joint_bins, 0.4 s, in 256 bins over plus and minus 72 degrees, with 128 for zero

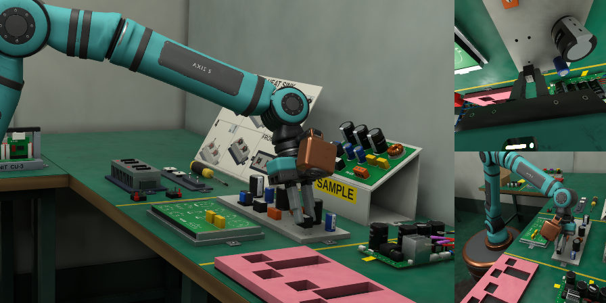R joints 40 15 96 -26 62 79, 592 -557 45, -13 -40 -91, 95 -31 0, 19. Camera -610 -1416 442, 73 66 -18, 67 -74 4

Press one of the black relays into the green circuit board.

128 117 139 134 113 92 0
